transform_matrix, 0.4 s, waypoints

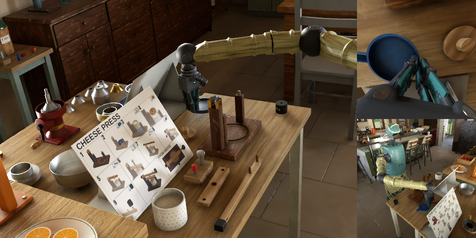R 951 -172 823, 0 0 -100, 32 95 0, 8. Camera -75 1129 1681, 57 -67 -48, -79 -60 -11
matrix: -0.949 0.316 -0.002 0.951 0.316 0.949 0.004 -0.172 0.003 0.003 -1.000 0.823; gripper: 0.008

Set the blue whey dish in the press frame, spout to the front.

matrix: -0.686 0.728 -0.006 0.929 0.728 0.686 0.001 -0.126 0.005 -0.003 -1.000 0.866; gripper: 0.006
